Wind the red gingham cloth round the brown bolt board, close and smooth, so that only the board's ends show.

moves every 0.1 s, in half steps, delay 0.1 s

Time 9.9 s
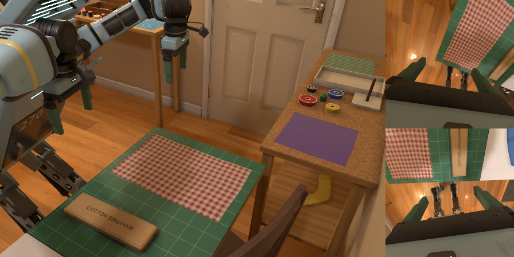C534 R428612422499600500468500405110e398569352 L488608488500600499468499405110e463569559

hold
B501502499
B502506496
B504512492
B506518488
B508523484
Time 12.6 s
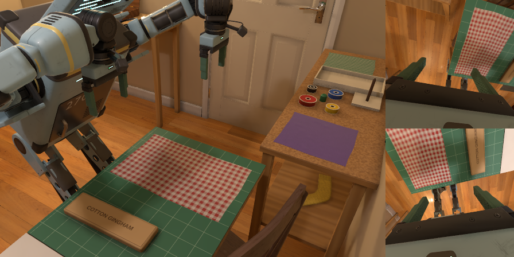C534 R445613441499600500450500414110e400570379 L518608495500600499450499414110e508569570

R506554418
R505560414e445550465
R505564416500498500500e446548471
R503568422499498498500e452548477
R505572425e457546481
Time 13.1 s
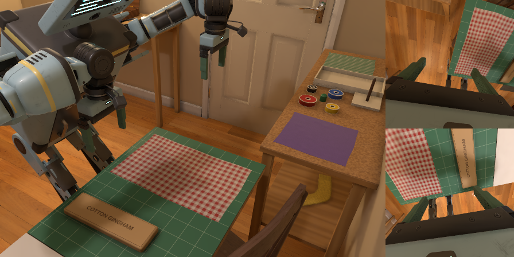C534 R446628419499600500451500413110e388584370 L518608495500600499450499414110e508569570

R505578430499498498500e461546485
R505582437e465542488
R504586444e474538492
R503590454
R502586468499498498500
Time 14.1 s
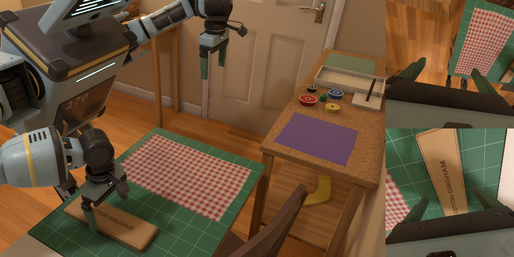C534 R447670395500600500453500412110e377604365 L518608495500600499450499414110e508569570

R500500500
hold
R500502500
R497512502
R493524504
R494532501500498500500
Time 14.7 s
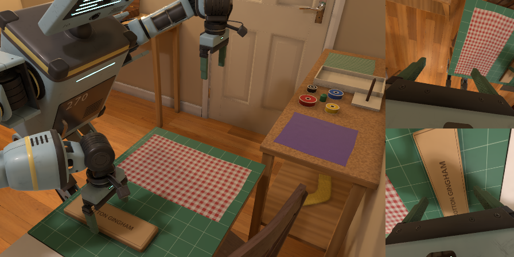C534 R447672396500600500453500412110e377605365 L518608495500600499450499414110e508569570

R498532501e503506501
R500520500
hold
hold
R498498501500500500460
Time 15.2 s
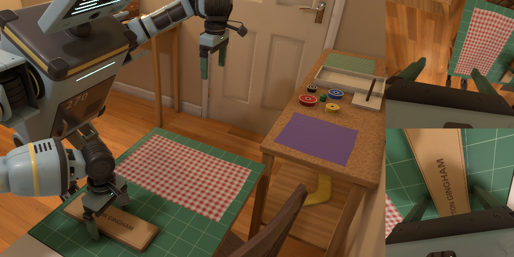C534 R446679396500600500454500411110e377607365 L518608495500600499450499414110e508569570

R500500500500500500460
R500500500500500500460
R500500500500500500474
hold
hold
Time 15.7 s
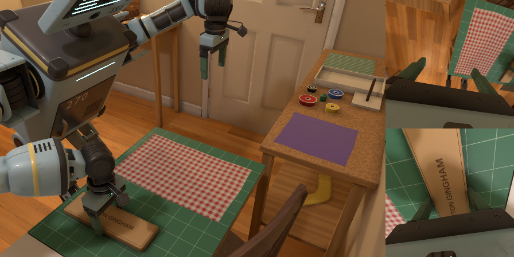C534 R446679396500600500454500411079e377607365 L518608495500600499450499414110e508569570

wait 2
R503484505500508500500 L501512509500514500494
R507468512500518500500 L501526518500530500488
R515460526500528500500 L501540530500536500500
R521460541503534501500 L499546533500534500494
R527466551503536501500 L496550533500534500500
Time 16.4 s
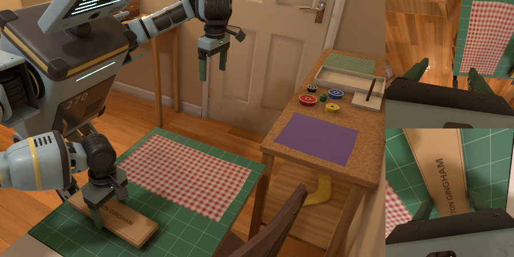C534 R448673399500600499443500418079e379605365 L518613498500600499435499424098e509573574

R531474554500536500500e553486508 L495552531500534500494
R532482555500536500500e558486512 L494552529501534502500e500530532
R530486556500536500500 L490552527501534502494e499526531
R532488555500536500500 L486552524500534500500e498524529
R533490557502536499500 L484554523500536500494e498528529
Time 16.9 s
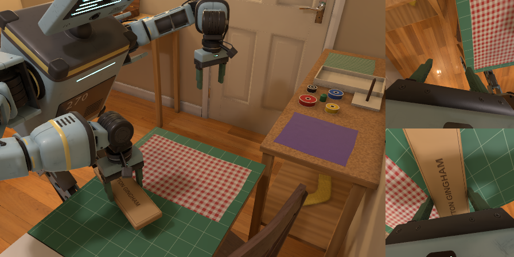C534 R456666413500600500419500442079e393602368 L517627507500600499415499448080e509581583

R533494557502536499500 L482552520500534500500e499526522
R533496557500536500500 L478552518500534500494e498522520
R532498558500536500500 L476552514500534500500
R533498557502538499500 L473552513500534500494
R533500557502538499500 L469552511500534500500
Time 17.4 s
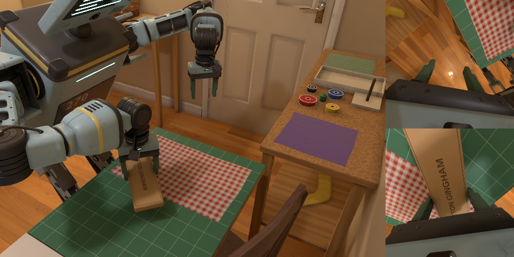C534 R465665429500600499404500473079e410601375 L511642512500600500402500479068e509588589

R532504555501536502500 L469550506500534500494
R531508558501536502500 L468550505500534500500
R531510558502536499500 L465548504498534501494
R533512557501536497500 L463548503501534502500
R531516554500536500500 L462546499500534500494e506512487
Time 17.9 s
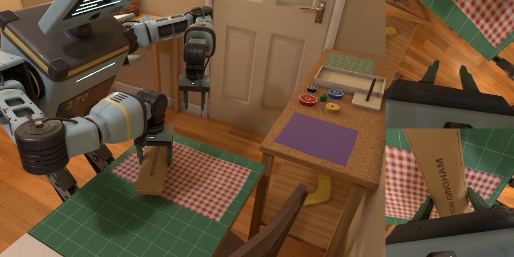C534 R474666445500600500400500508079e425603385 L503656514500600500401500512050e510594590

R526520545500538500500 L466540497500534500500
R521522536500538500500 L471534498500534500494
R514524524502536499500e520508523 L477526497500534500500
R507522512502534499500 L482518497500532500500
R504512502500520500500 L490510499500520500500
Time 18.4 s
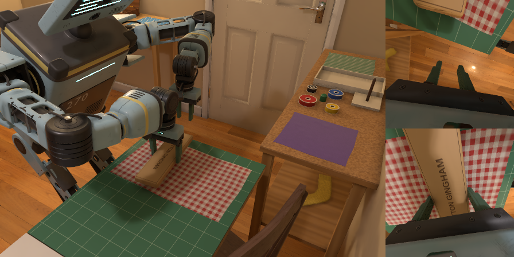C534 R480672456500600500409500542079e434606395 L494666513500600500410500543038e511598586

R501504502500506500500
hold
hold
R496516498
R495532496
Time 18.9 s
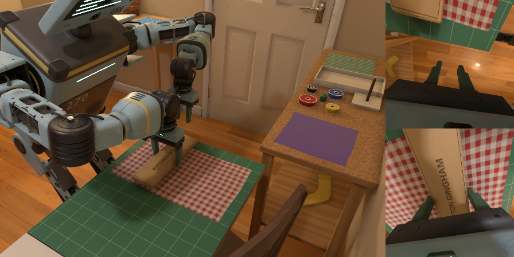C534 R481673457500600500414500550079e435607395 L493668513500600500414500551038e512599586

R496528498
R500512500500500500515
hold
hold
hold
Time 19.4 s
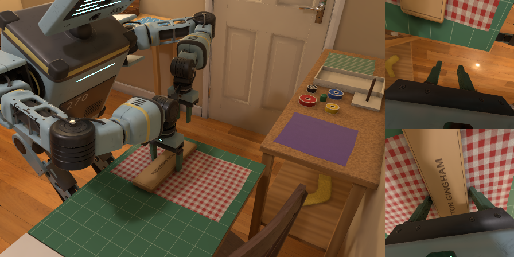C534 R480679456500600500414500550094e435610395 L493668513500600500414500551038e512599586

R500496500
R498480501
R495462499500500500490 L498500497
R471462494 L483502487
R444476487500500500474 L465506476
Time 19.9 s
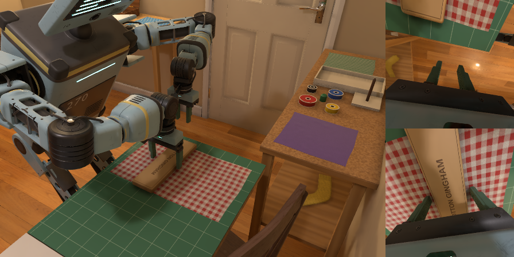C534 R480674456500600500413500550092e434607395 L493668513500600500414500551038e512599586

R424488482 L452502465e517492446
R416494479500500500477 L447498461
R410500481 L446500460
R410506481498500501486 L445506461
R412516480 L447512461
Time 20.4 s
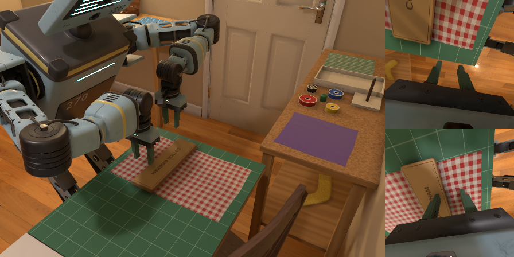C534 R460671452501600500414500550047e423605384 L481668504501600500414500551038e516598570

R417524481 L451522464
R442530488e466514478 L463530473
R465532492e482512489 L478532485
R486520496 L493520495
R496506500 L497506499
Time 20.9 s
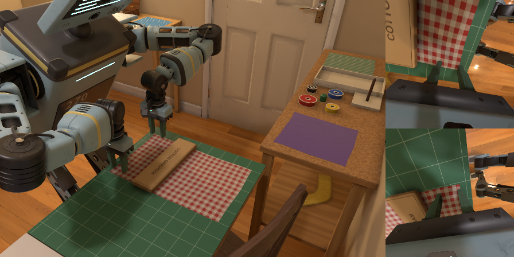C534 R442677448500600500413501550038e413608377 L470674496501600500414500550038e517603553

hold
hold
R503506501 L502510499
R504512500 L503518498e501502497
R508510498 L504512495e501500497
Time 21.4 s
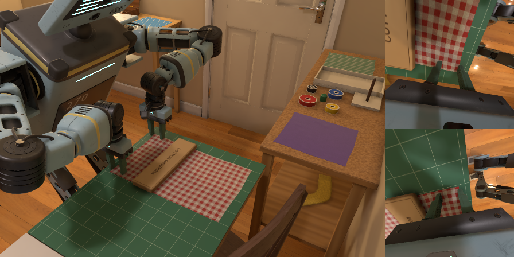C534 R441678448500600500413500550038e413609377 L469676495500600500414500550038e517604553

R509506495500502500490 L508504493500500500490
R512506493 L510504494
R511506491500500500490 L510504494501500502490
R511506491 L512504493
R512506493500500500490 L512504493500500500490
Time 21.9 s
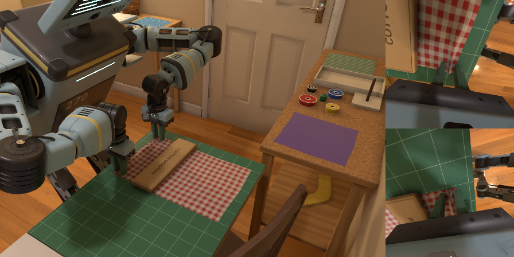C534 R443679447500600500414500550021e413609377 L471677494500600500414500551020e517604553

R514506492 L513504495
R510506494500500500497 L510504497
R508506493499500498495 L509504495500498500495
L505504497500498500495
L502504499500500500500
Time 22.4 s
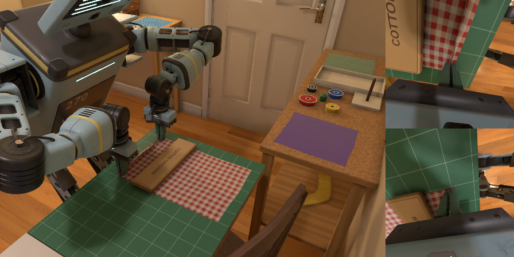C534 R445679446500600500413500550004e413609377 L473677493500600500414500550002e517604553

hold
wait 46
R502492496 L503492498
R504468495 L505468497
R503462498 L503460498
R500478500 L500476500
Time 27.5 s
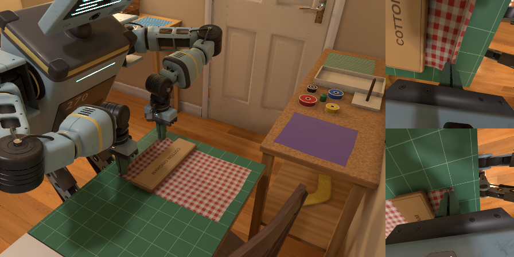C534 R446676445500600500414500550002e412608376 L474674492500600500414500550002e517602554

hold
hold
hold
R521474488 L521474488
R543450475 L545448474
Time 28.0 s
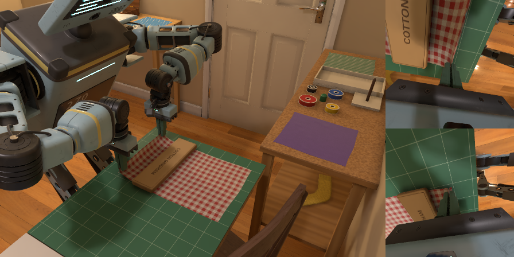C534 R446673445500600500414500550002e412606376 L474671492500600500414500550002e517600554

R564454463 L569452460e497468502
R575474458 L581474453e498484492
R572502460e510496506 L576504456e499502487
R557524467 L559528466
R535532480500500500500 L535536477
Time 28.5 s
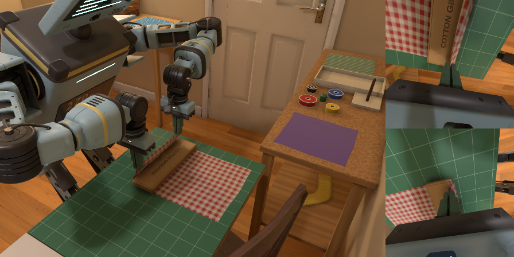C534 R462665436500600500414500550002e413602377 L491663482499600500414499550002e516596554

R516532491500500500540 L517534490499500498540
R507516496499500498540 L507520496499500498540
R502506499499500498539 L502506499500500500540
L500500500500500500527
hold
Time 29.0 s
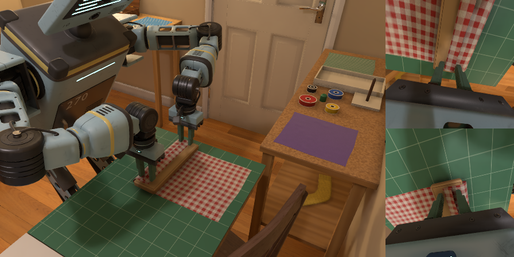C534 R467671433500600500413500550038e414604378 L497669479500600500414500551035e516600552

hold
R502500499 L502502499
R510504494 L512504493
R524508486 L524508486
R541506476 L539506475
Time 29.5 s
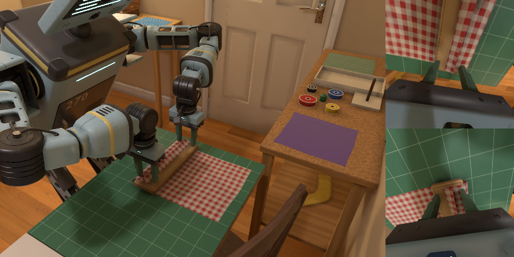C534 R468672432500600500414500550048e414604378 L498670479500600500414500550047e516600551

R556500470 L551502468
R561498466 L557500467
R564500463500500500490 L560502465499500498490e496500470
R574500457 L573502458e495500459
R586500450e538500529 L585500451e491506452
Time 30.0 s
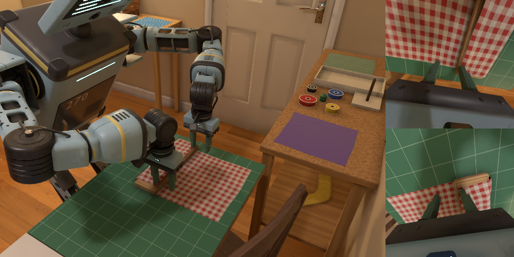C534 R483672424500600500414500550046e419606381 L511670471500600500414500550039e516601546

R592502447e544500537 L590502448e487516445
R592504447501500497500 L588504449e484516433
R585510451 L581510453e480520433
R578512455 L575510454e474520423
R567514463 L565516460
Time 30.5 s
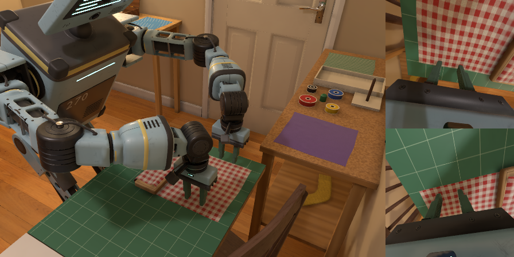C534 R506674410500600500414500550038e432607392 L535671457499600500414499550037e512605530

R551516473 L550516471
R531516482 L531516482
R514506492
hold
hold
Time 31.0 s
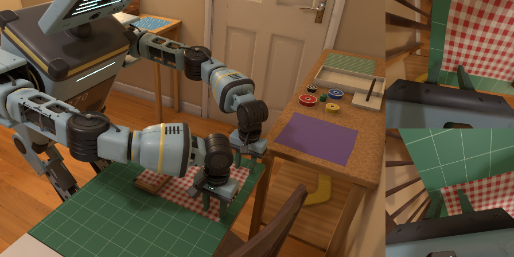C534 R518677403500600500414500550038e441611405 L546675451499600500414499550037e505610515

hold
R497514499 L499510505
R491524501 L494518510
R488518503 L492514509
R489506504500500500490 L491504508500500500491
